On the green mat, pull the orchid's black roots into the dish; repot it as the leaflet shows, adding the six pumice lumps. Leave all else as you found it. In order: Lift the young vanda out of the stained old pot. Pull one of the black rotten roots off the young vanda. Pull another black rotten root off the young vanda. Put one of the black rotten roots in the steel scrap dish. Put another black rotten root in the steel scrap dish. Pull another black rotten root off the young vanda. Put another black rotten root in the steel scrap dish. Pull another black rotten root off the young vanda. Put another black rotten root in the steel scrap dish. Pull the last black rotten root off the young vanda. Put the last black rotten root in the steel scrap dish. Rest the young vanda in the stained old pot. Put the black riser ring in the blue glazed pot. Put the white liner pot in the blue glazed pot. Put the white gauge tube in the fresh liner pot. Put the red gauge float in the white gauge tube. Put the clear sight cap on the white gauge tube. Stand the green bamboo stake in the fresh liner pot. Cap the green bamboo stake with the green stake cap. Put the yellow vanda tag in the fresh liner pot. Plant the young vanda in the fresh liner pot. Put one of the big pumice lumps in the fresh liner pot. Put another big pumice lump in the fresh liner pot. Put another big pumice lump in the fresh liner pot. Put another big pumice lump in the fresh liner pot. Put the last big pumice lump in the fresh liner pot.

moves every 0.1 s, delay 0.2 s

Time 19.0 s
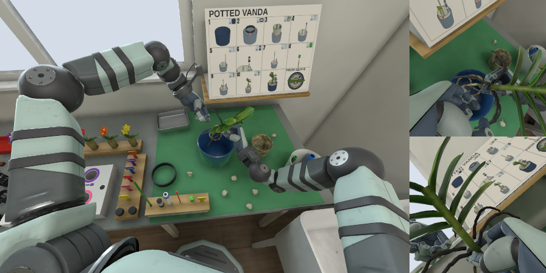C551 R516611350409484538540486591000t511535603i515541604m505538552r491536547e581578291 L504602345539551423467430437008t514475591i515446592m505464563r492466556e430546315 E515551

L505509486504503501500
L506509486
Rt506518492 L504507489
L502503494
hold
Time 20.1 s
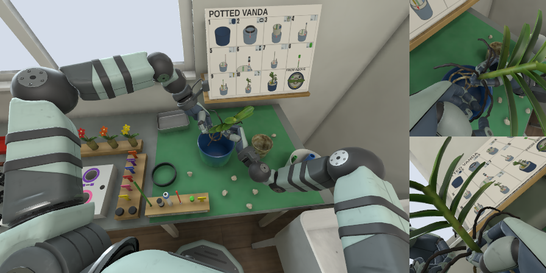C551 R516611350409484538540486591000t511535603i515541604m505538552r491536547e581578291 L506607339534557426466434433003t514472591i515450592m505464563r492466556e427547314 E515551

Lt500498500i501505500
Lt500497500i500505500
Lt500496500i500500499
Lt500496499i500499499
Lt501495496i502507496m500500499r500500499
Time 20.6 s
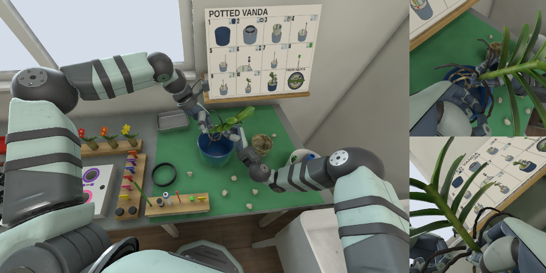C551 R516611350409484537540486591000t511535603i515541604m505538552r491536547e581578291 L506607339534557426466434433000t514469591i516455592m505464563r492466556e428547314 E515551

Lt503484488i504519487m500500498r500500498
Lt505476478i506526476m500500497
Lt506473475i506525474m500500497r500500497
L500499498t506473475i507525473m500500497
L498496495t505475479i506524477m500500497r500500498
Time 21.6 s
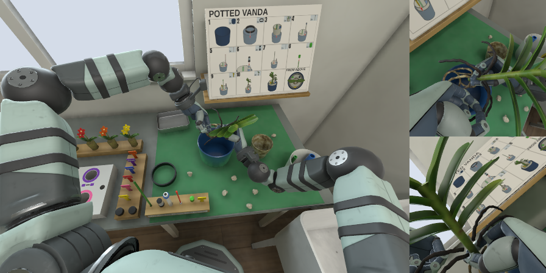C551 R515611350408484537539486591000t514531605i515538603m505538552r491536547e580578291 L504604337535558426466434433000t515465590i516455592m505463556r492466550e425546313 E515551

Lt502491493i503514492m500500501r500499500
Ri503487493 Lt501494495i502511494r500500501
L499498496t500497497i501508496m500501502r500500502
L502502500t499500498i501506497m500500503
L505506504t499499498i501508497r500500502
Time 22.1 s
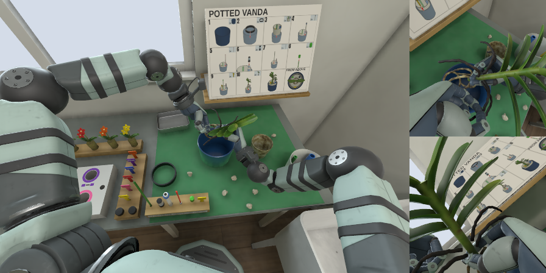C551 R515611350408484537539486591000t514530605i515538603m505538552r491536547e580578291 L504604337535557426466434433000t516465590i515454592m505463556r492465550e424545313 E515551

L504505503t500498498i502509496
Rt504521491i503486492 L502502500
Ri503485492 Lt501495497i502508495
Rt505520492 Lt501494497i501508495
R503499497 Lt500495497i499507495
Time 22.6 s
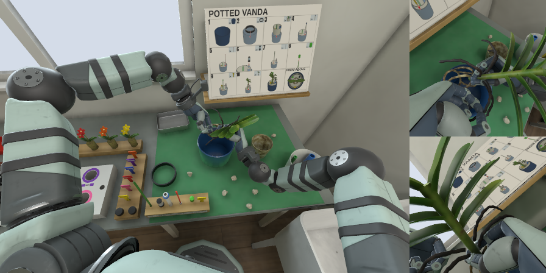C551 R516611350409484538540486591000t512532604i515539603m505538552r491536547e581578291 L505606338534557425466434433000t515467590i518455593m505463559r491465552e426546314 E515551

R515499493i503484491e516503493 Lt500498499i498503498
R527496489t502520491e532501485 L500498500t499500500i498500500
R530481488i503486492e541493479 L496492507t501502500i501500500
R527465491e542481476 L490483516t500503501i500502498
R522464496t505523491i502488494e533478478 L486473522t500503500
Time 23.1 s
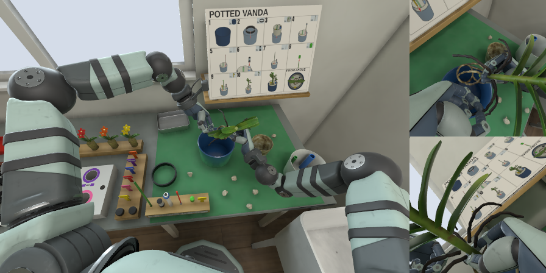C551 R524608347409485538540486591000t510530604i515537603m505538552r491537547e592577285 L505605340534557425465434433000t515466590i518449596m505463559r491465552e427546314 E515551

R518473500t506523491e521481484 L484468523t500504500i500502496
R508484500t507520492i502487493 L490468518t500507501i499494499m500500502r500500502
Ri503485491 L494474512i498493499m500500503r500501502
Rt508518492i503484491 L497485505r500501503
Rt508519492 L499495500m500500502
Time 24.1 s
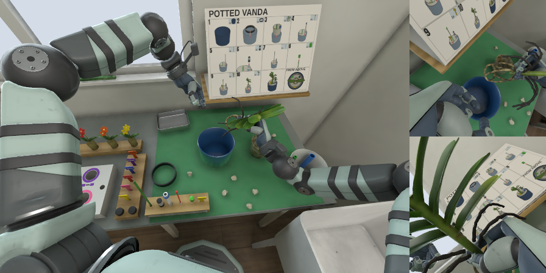C551 R531596346409484538540486591000t509534603i515539604m505538552r491537547e602569278 L499588351534557425466434433008t515475591i515446592m505463562r492466555e436536312 E515551

hold
Rt509519492
hold
hold
Lt500501501i500499502m500500501
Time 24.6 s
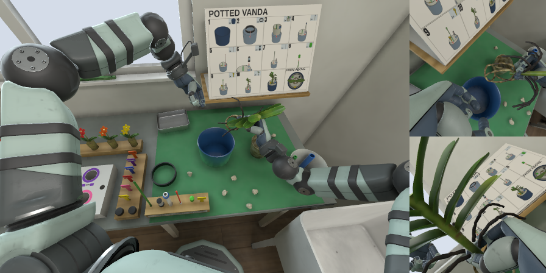C551 R531596346409484538540486591000t510534604i515539604m505538552r491537547e601569278 L499588351534557425466434433007t514475591i515446592m506463562r492466555e436536312 E515551

Lt501506507i499492509m499499510
Rt510519492 Lt500519513i501479513m498488529
Lt500529512i502470510m499463540
Lt499529506i504473503m500451533
Lt498519501i505485500m501458516
Lt498509498i504494499m502476502
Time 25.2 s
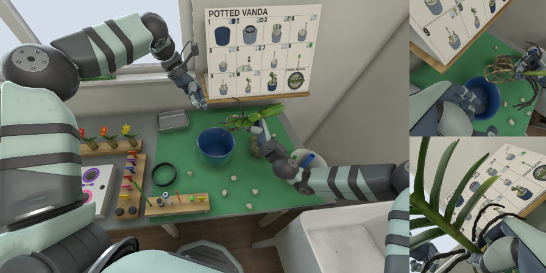C551 R531596346409484538540486591000t510533604i515539604m505538552r491537547e601569278 L499588351534557425466434433051t514496604i515421606m504445598r492466555e436536312 E515551

Rt509519491i503486492 Lm501491499
hold
R496500500501501502500 L502498499499502501500t500494501i500503501m500504500
R488501502502503504500t510519491i503487493e494520506 L505495502498505504500t500490501i500507501m500508500
R481502505503505506500e489532508 L509492505497508507500t500487501i500510501m500511500
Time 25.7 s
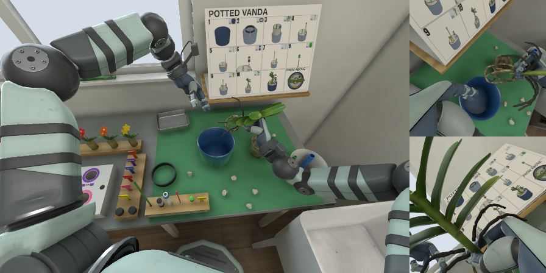C551 R531596347409484538540485590000t510533604i515538603m505538552r491537547e601570279 L499588351534557425465434434081t512510603i520411604m505411605r492466555e437536312 E515551

R477502506504506507500t510520491e483539510 L513489506496510508500t500487501i500511500m500511500e569498500
R477502505505506507500i503486493e480539509 L513491500497510507500t500488500i500510500m500511500e560505498
R480502504504505506500e482535505 L510499490498508505500t500488500i500510500m500511500e531504497
R485500502502503504500e487524502 L505503487498505503500t500488500i500511500m500511500e510500498
Lt500488500i500511500m500512500e503501500
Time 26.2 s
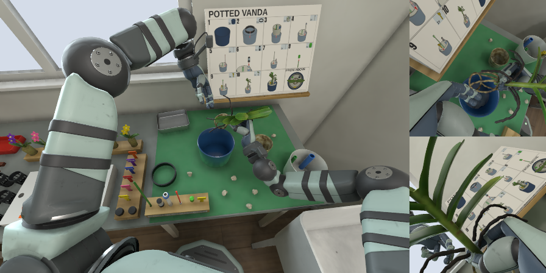C551 R520598350415471545550485585000t511533604i515539603m505538552r491537547e592589283 L504585352514555418464426444053t513492605i520426605m505427605r492466555e462534310 E515551

Rt510520491 Lt500490500i500511500m500512500
Lt500491500i500511500m500511500
Lt500497500i500506500m500505500
L500500498t500497500i500506500m500504500
Lt501496499i500503499m500503499
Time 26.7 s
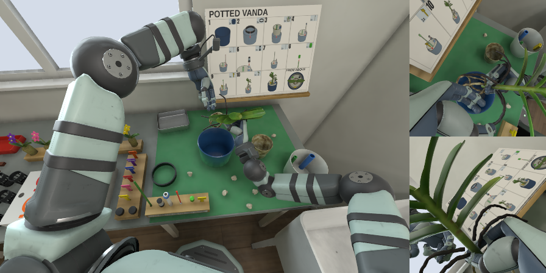C551 R518598351417469546552486584000t511533604i515539604m505538552r491537547e592591283 L505586350511554417464424446022t512477605i520442606m505444605r492466555e463533310 E515551

L500499497501501502500t500498500i500503500m500502500
Ri503485492 L501500496501504504500t501494498i500504499m500504499
L503500495501508505500t500501500i501500500m500500501
L505500494502510507500m500499500
L504502492502509507500i500498500
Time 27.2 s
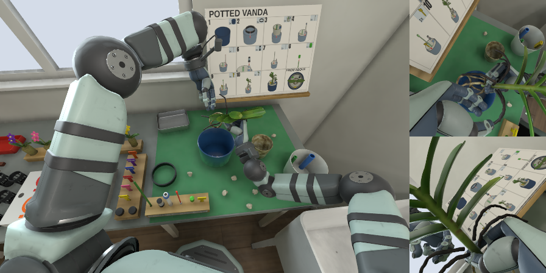C551 R518598351417469546552486584000t511533604i515539604m505538552r491537547e592591283 L506586349505555417464423447012t513473604i520448605m505448605r492466555e467533309 E515551

L502505489501506504500m500499500
Rt510520492 L499507487501503502500
L498508485
L498507487500501500500
hold
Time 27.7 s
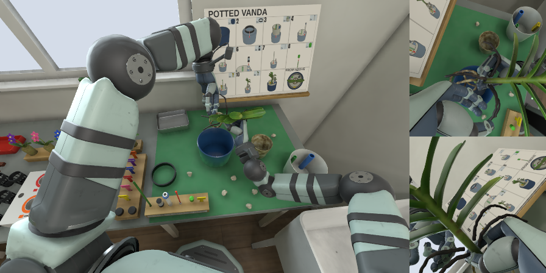C551 R518598351417469546552486584000t512533604i515539604m505538552r491537547e591591283 L506589345490557419465422449016t513475604i520446605m505446605r492466555e469530307 E515551

Rt510521491
hold
hold
hold
hold
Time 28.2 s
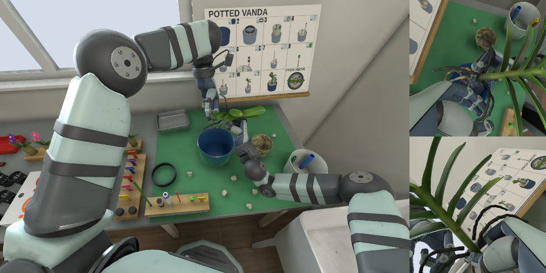C551 R518598351417469546552486584000t512533604i515539604m505538552r491537547e591591283 L506590343490557419464421449016t513475604i520446605m505446605r492466555e468530307 E515551

L498500499
L498500499500499500500
hold
hold
Lt500497500i500502500m500504500
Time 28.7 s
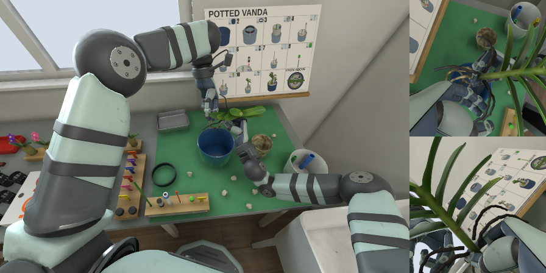C551 R518598351417469546552486584000t512533604i515539604m505538552r491537547e592591283 L506590343490557418465421449016t513475604i520446605m505446605r492466555e468530307 E515551

Lt500496500i500504500m500505500
Lm500505500
Lt500496500i500504500m500505499
Lt500497500i500504500m500505500
Lt500497500i500504500m500505500
Lt500497500i500504500m500505500
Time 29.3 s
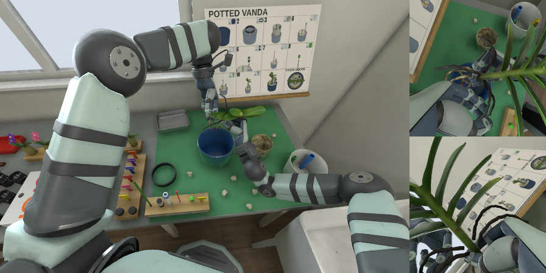C551 R518598351417469546552486584000t512533604i515539604m505538552r491537547e592591283 L506590343490557418465421449005t513470604i520451605m505453605r492466555e468530307 E515551

Lt500496500i500504500
Li500504500
Lt500498500
Lt502480491i498509496m499510494r500500499
Lt506463475i495517490m498519487r500500497
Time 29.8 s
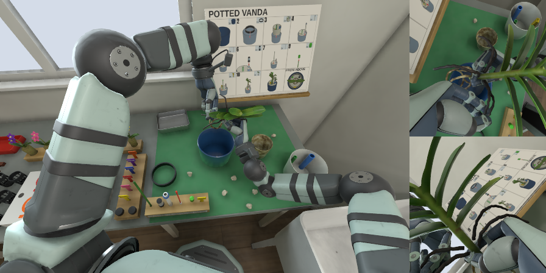C551 R518598351417469546552486584000t512533604i515539604m505538552r491537547e592591283 L506590343490557418465421449000t513467605i520456605m505457605r492466555e468530307 E515551

Lt509455459i494524483m497524480
Lt509460462i494522484m498520483
Lt508470471i494520486m498513489r500500498
Rt502520491 Lt507476478i496517489m499508495r500500498
Li496516490
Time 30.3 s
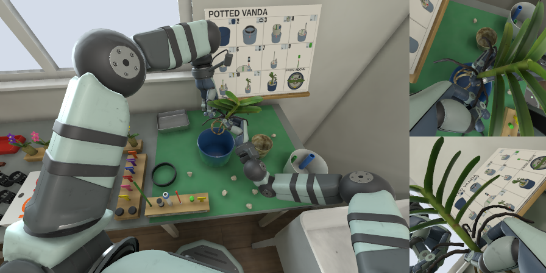C551 R518598351417469546552486584000t513534604i515540604m505538552r492536547e592591283 L506590343490557419465422449000t513448595i518464600m504472595r491466553e468530307 E515551

R499499498501500500500 Lr500500498
R499499498 Lt508475476m499509493r500500498
hold
L498498497r500500498
L496494495
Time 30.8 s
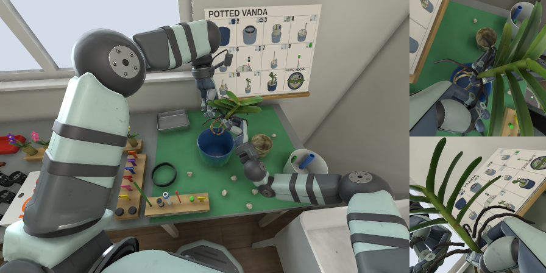C551 R518598351417468546552485584000t510534604i515540604m505538552r492536547e591591283 L506590343490557419464422449000t513449596i518464601m504472596r491466550e468530307 E515551

L494492493r500499498
L494491492i495517488r500499498
Rt505520491 L493490493
L493489493t507476477i495518488r500499498
L492489493
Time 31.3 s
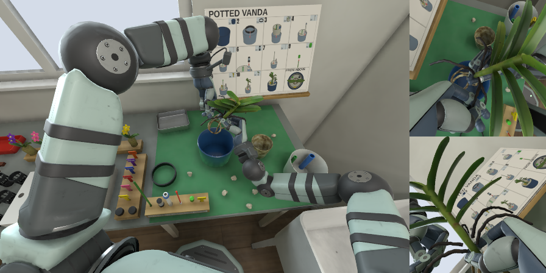C551 R516597350417468545551485584000t513532604i515539604m505538552r491537547e591591284 L504587340489557418465421450000t513447595i518463601m504472597r491465548e466527305 E515551

Rt501523490i503485492 L492488492t507476477
L494491493
Lt507479479i496515490m499507494
hold
hold
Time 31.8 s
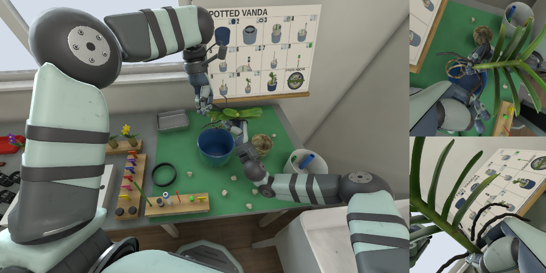C551 R518598351417468546552485584000t509533604i515539604m505538552r491537547e591592283 L501583338490557419465422449000t513444593i518465600m504474595r491464547e462523303 E515551

hold
Lt507481482i496514490m499506495
Lt505485488i497511493m499503498
Rt507520492 Lt504490493i498508496m500501500r500499499
Lt503495498i499505498m500498502
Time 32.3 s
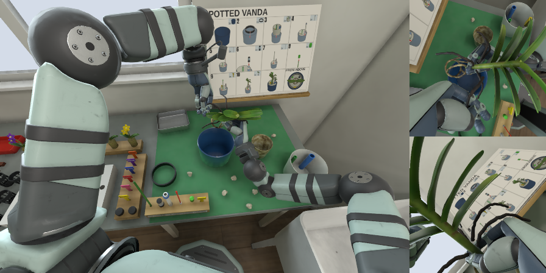C551 R518598351417468546552485584000t509533604i515539604m505538552r491537547e591592283 L501583338490557419465421449000t513445593i518465600m504473596r491464547e462523303 E515551

Lt502501501i499502499m500495503
Lt502504503i500502500m500494504
L499499500t502506504i501501500m501493505
L494497509503500499500t501507504r500501500
L489499518506500499500t501508504i499502499
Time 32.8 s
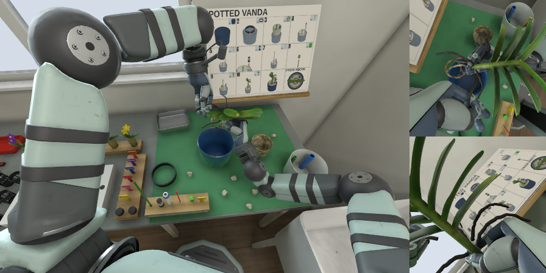C551 R518598351417468546552485584000t510533604i515539604m505538552r491537547e591592283 L501583338490557419465421449000t513446595i519461604m504470598r491463546e462523303 E515551

Rt507521491 L483512524509500499500
L479526526512501498500t500508505m501494503
L476532527514501498500t500509505i500501499
L476533527514500498500
L477533527515500498500m501494504
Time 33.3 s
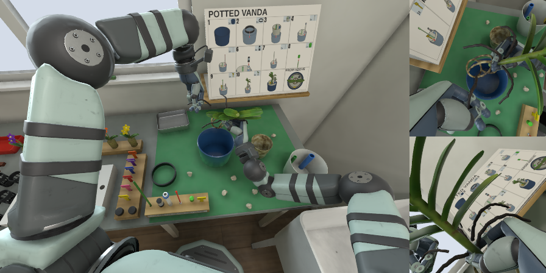C551 R518598351417468546552485584000t510533604i515539604m505538552r491537547e591591283 L492593352491571430462433436000t513447596i519461604m504470599r491464546e455527307 E515551

L477533527515500498500t500509505i499501500
L477532526514500498500
R500499499 L478533526514501498500e478521510
L478533527515500498500
L477533527515500498500
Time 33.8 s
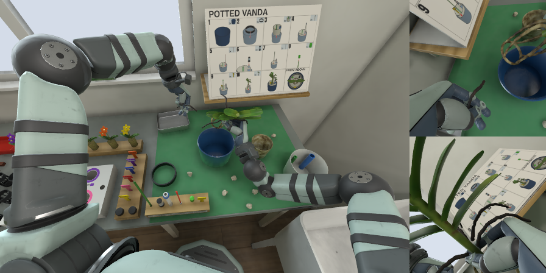C551 R518598351417468546552485584000t510533604i515539604m505538552r491537547e592591283 L479612368494587452460454421000t514447596i519460604m504469600r491464546e441535312 E515551

L477532527515500498500
L478532527514500498500
L478533526514500498500
L478534526515501498500
L478533527515500498500
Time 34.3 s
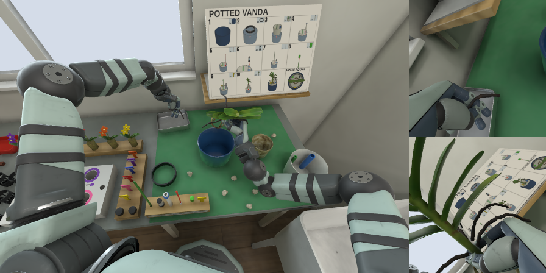C551 R518598351417468546552485584000t510533604i515539604m505538552r491537547e592591283 L467630385498597477459478412000t513447596i519460604m504469600r491464546e431547315 E515551

L479532526514500498500
Rt508521491 L483533520511500499500
L489534513508500499500
L495531506
L499525501502500500500
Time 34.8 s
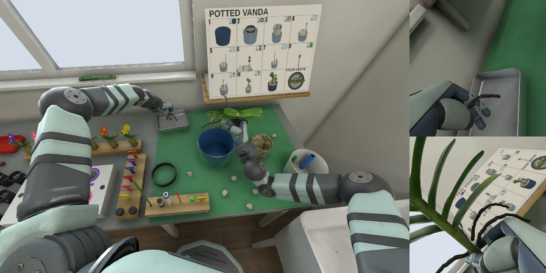C551 R518598351417469546552485584000t510533604i515539604m505538552r491537547e592591283 L457650398500600498458499409000t513447596i519460604m504469600r491464546e427563318 E515551

L501513499
L501503498
hold
hold
hold
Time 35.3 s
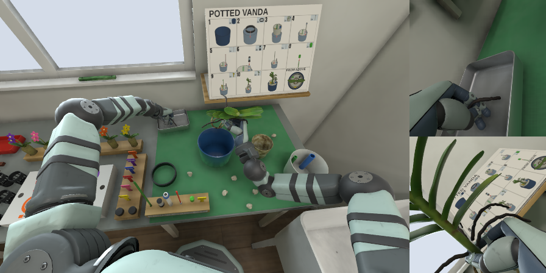C551 R518598351417468546552485584000t510533604i515539604m505538552r491537547e592591283 L456657399500600500458500409000t513447596i519460604m504469600r491464546e428568319 E515551

hold
L502498499
hold
hold
hold
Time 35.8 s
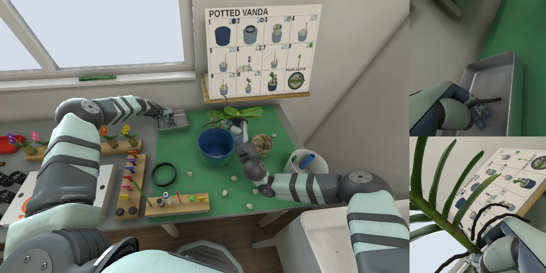C551 R518598351417468546552485584000t510533604i515539604m505538552r491537547e592591283 L456657399500600500458500409000t513447596i519460604m504469600r491464546e428568319 E515551

R504499496499495498500 Lt500511506i499501500m501493504r500500501
R508499494498490495500 L501496499t500518507i501495501m501487505r500501504
R511500493497487494500 L501483498t499526508i501489501m502480505r501503506
R511500492496484493500 L502470496499500500500t499528508i501487501m501478505r500503506
R512499491496483492500 L507465488495500499500r500501506
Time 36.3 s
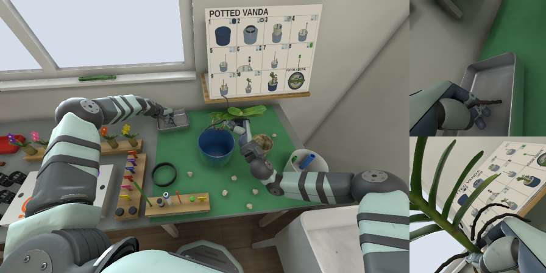C551 R520598349410474536540485590000t511533604i515539604m505538552r491537547e598584280 L456654399500600500458500409000t514447595i520459604m504468599r491465549e428566319 E515551

R512499491496484492500 L515466480491500498500m501479508e499476495
R511499492496484493500 L521472473487500498500e503481497
R511499493496483493500 L525478468483501497500t498525508i502488504
R511499494496483492500t507515495i502490496 L527481466482501497500i502488505
R510499493496484492500t507512496i501492497 L527480467482500497500t498525507m501483508
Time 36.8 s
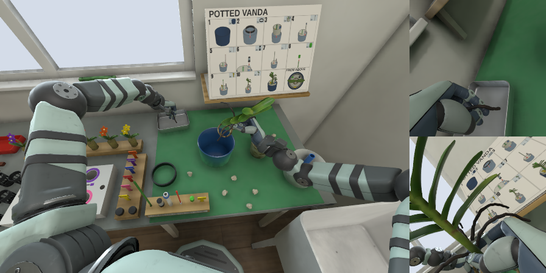C551 R525598344401489506508488599000t511533604i515539604m505538552r491537547e605571275 L465638388504598481457484411000t514451596i519458602m504463597r491466555e427553317 E515551

R510499492496484493500t507510497i501493497 L527480466482500497500t497525507i503487505
R510499492497484493500t506509497i502493497 L527481466483500496500
R509499492497484492500i501493497 L526482467483500496500t497524506m500482508
R508499493496483492500t501511496 L526482469482501497500i500495501
R509499493496483493500 L526482471482501497500t499505501m500497501
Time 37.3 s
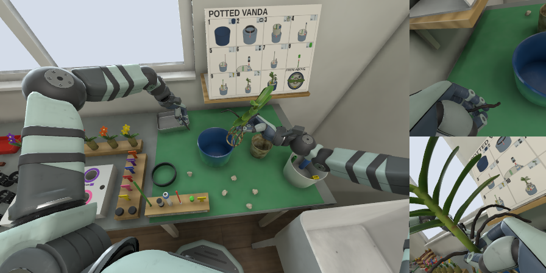C551 R531599340403503476476497597000t513532605i515540604m505538552r491537547e606564274 L480628369510586450455459420011t512471602i522446607m505448604r491466555e431546316 E515551

R509499493497483493500 L526482473483500496500t500501501
R508500492497483493500t503513496i502491496 L526482476483500496500i499500499
R508499491496484493500t503515495i502489495 L526482480483501497500t501499501i499501499m500501500
R508499492496484492500t504517494i503487494 L526482484483501497500t501499501
R508499492497483492500t504518492i502485492 L526482486482500497500
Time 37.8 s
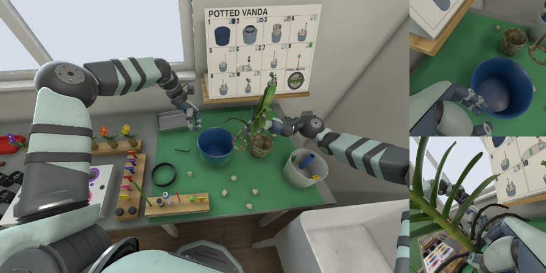C551 R536599335417512446447509584000t511533604i516540604m505538552r491537547e603566277 L495617354515564425451439438018t511476603i521446606m505445605r491466555e440545317 E515551

R507499492497483493500t505520492i503483491 L525483488482500496500
R507500491496483493500t506520491i504482491 L524483490483500496500t501500501i499500499
R507500491496484493500 L524483491483500497500t501500501
R506499490497484493500 L525483491483501497500
R506499491497485494500 L525483491483501496500
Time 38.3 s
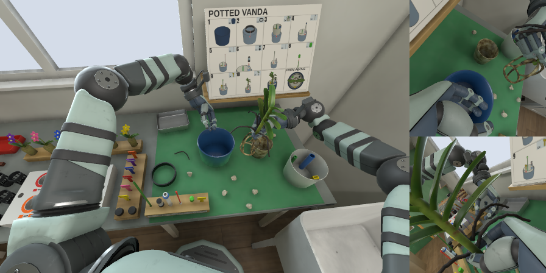C551 R541600331440518422426523563000t509534604i515540604m505538552r491537547e597574282 L509607348518535408446425461017t512475604i520447605m505446605r491466555e453550319 E515551

R504499493497488495500 L525483491483500496500
R502499495 L525483490483500497500
R500499497500498499500 L524483488484500497500
L519487482488500497500e516511499
L513492478492500498500e504501499
